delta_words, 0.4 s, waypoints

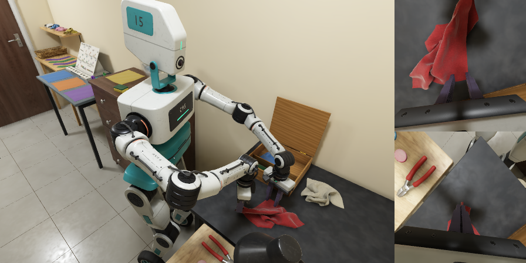R 178 819 589, -1 100 0, 13 0 99, 2. L 350 870 669, 0 100 0, -63 0 78, 34. Base. Camera 883, 0 58 82, 100 0 0

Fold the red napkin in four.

R close 2 L down 4 tipaway 0 close 5 B500500500
